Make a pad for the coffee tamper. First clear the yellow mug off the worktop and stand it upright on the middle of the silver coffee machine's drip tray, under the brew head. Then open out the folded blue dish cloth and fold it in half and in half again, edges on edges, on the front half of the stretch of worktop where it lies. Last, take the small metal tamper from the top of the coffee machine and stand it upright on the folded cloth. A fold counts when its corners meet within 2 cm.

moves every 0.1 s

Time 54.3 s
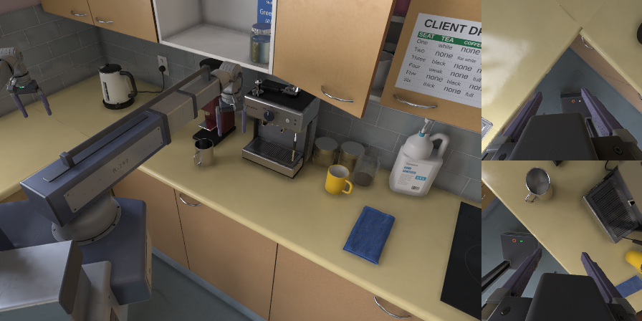C540 R489681506500600500598500519080e475618484 L289681540500600500598500519080e294618515

R500499499500500500460 L499499499
R506499498503502500460 L500499498503500500500
R515498496509505501460 L500499497507500501500
R529496492516510502500 L501497494513500502500
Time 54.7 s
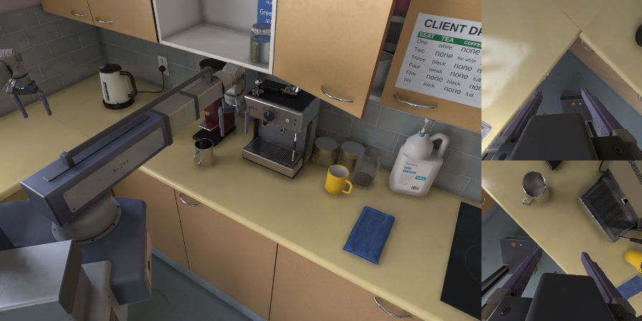C540 R491681506499600504599500517080e478618481 L289681540500600504598500519080e294618512

R543491488523514502500 L501494491518500504500
R553485483528517500460 L502490488521500504500
R556479479529517499462 L502486487523500504500
R556474475528517497500 L502483486523500504500
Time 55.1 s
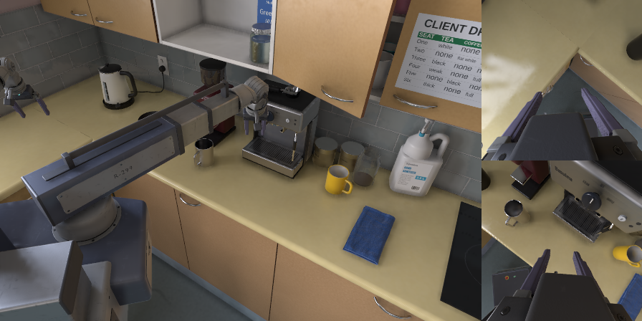C540 R513676499503591542600500493042e491618458 L290677535494594533598500519080e298618493

R556469472528517496500 L501480485523500505500
R555465466527518495500 L502476484523500505500
R553461462526517493500 L503473482522500504500
R551458457525516492500 L503469480522500504500
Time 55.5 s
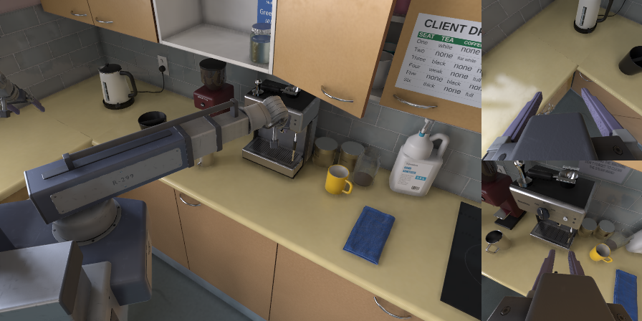C540 R534662486522570568595499470026e498619433 L291668529488580560598500519080e302619470

R548455453524516491500 L503466478523500504500
R544454449523516490500 L504463476523500504500
R539454447522515489500 L504462474523500504500
R532458452518513490500 L504465475520500504500
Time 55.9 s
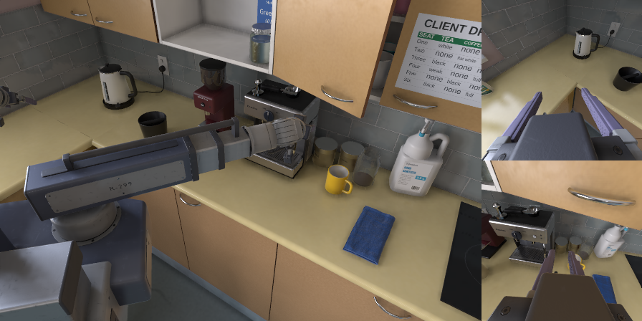C540 R550647468542546578588500453026e500618410 L293656521485560578598500519080e307618447

R524465460515511491500 L503470479516500503500
R513478476509507494500 L502481487510500502500
R505489490 L500491495
hold
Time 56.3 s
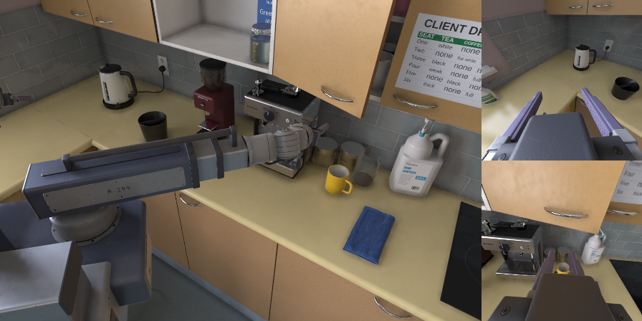C540 R557638456553531579583500444026e499618400 L294648514483547587598500519080e309618436

hold
hold
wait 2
R498499501 L498500501
R497499501
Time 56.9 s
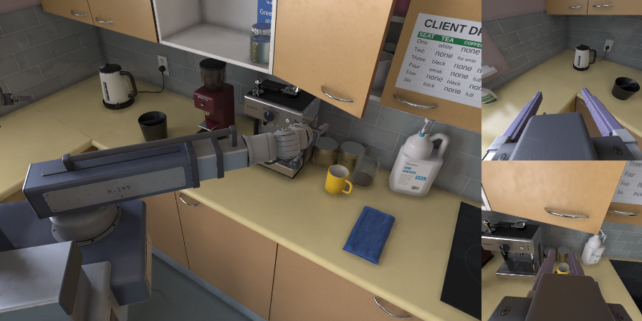C540 R557638457553531579583500444026e499618401 L294648515483547587598500519080e309618436

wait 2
L499499500
hold
L499500500
R499501500 L499502500
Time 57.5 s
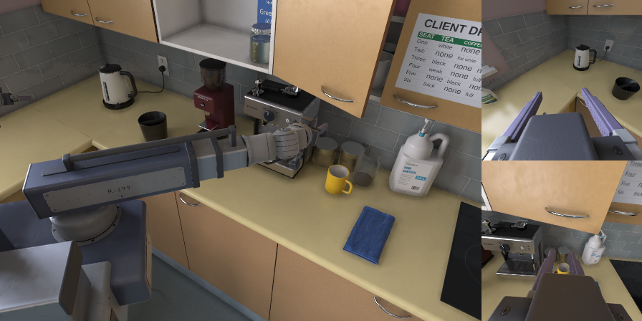C540 R556638457553531579583500444026e499618401 L294648515483547587598500519080e309618436

R499504500e500506500 L499506500e500506500
R499509500e500511500 L499510500e500511500
R499514501e500516500 L499514500e500516500
R499518501e501520500 L499519500e500520500
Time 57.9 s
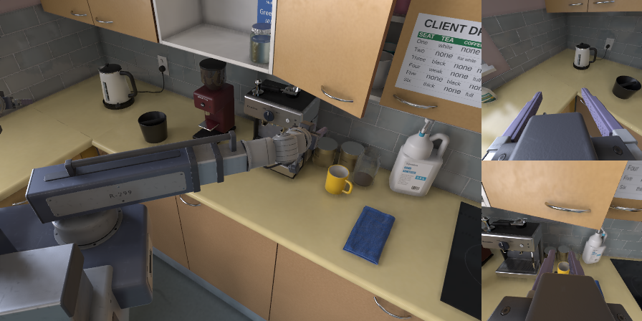C540 R556642457553531579583500444026e499622401 L294652514483547587598500519080e309622436

R499522500e501522500 L499523501e500522501
R499526500e501524500 L499527501e500524501
R499529500e501524501 L499530500e500524502
R499528501e501524501 L499529500e500524501
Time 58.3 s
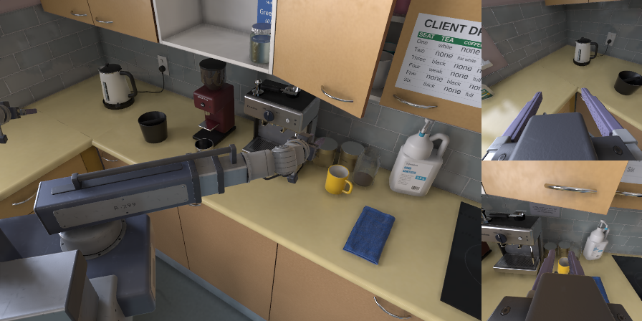C540 R556653457553532578583500444026e499631401 L294663514483548586598500519080e309631436

R499527500e501524500 L499527500e500524501
R500526500e501524500 L499527500e500524500
R500526500e501525500 L499526500e500525500
R499527500e501525500 L499528500e500525501
